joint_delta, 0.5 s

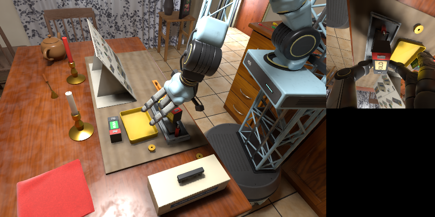R joints 3 35 42 121 -60 53 49, 575 187 143, 18 -33 -93, 86 51 -2, 36, tips 0 -30 175, 30 104 172, 0 29 178, -30 106 171. Torso joints 471. Camera 681 741 648, -10 -72 -68, -100 7 7

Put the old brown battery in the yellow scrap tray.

R572516552458392427158485t500531487i500495503m500451475r500494503
